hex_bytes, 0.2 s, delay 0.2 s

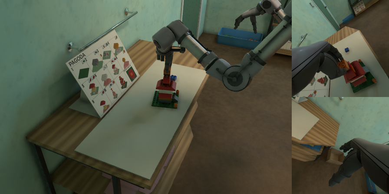R 582 590 1481, 6 100 8, -78 -1 63, 96, tips 15 -12 123, 26 105 124, 5 106 125, -16 106 122, -40 102 103. L 103 627 1089, 0 100 2, -18 2 -98, 26, tips 15 -25 124, 22 -66 125, 5 -66 125, -12 -43 56, -28 -40 51. Base. Camera 1583, 0 59 81, 100 0 0

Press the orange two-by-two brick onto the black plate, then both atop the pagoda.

80080080080080080000080080080080080080080080080080080080080080080080580284C8008007E4E36800800800800800800800800800800800800800800800800800800
